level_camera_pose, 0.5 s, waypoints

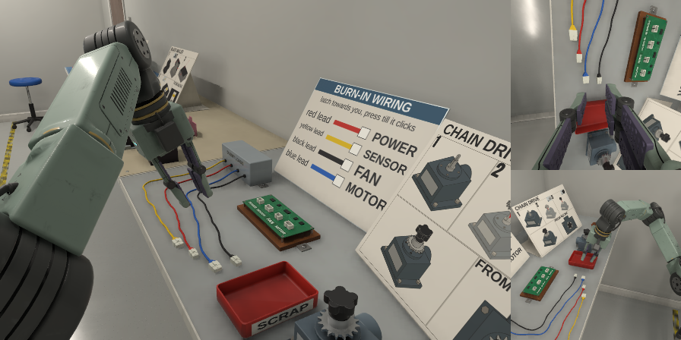R -108 284 580, 33 93 13, 78 -35 53, 27. Camera 1296, 0 39 92, 100 0 0
R473571395533593513578465553027

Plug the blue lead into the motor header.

R474592396531594512578468553027
